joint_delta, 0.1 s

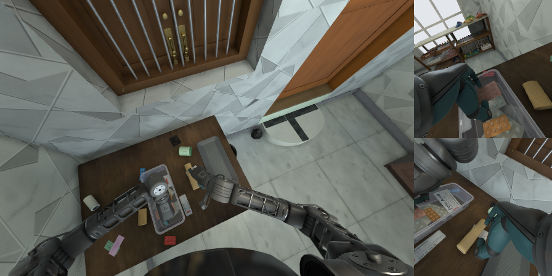R joints 4 29 -62 124 4 -64 39, 275 42 884, -11 16 -98, 83 56 -1, 23, tips 17 20 106, 17 73 108, 6 43 74, -10 40 66. L joints 2 48 -53 121 63 -101 -97, 148 211 842, -7 22 -97, 94 33 1, 23, tips 17 -20 107, 17 -72 108, 6 -44 68, -10 -42 60. Torso joints 466. Base. Head -6 69. Camera 216 -6 1604, 36 -4 -93, -10 -99 0

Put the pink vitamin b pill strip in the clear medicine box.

R500500500500500500500501t500500500i500500500m500500500r500500499 L493475485435467531461497t499499499i500502499m500500500r500501501 B500500500 E500500
